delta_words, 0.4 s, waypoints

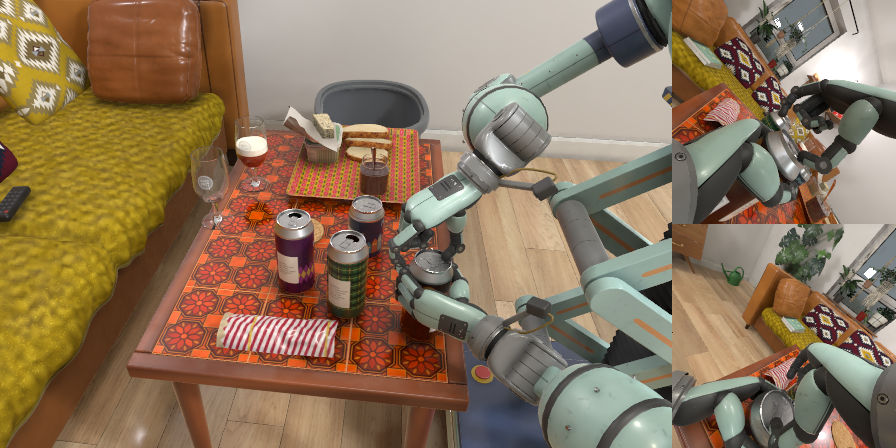R 132 487 561, -10 100 -1, -95 -10 -30, 39, tips 15 9 114, 15 83 115, 6 44 74, -10 40 66. L 152 526 600, -3 0 100, 100 0 3, 41, tips 16 -26 123, 21 -95 126, 4 -67 125, -13 -78 121. Camera 641, 1 60 80, 100 -1 0

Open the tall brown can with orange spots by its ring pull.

R left 6 down 2 near 1 tipaway 0 close 15t499506499m500500499r500499500 L right 3 away 2 tipaway 0 close 15t498493499i501503502m500505499r501501500
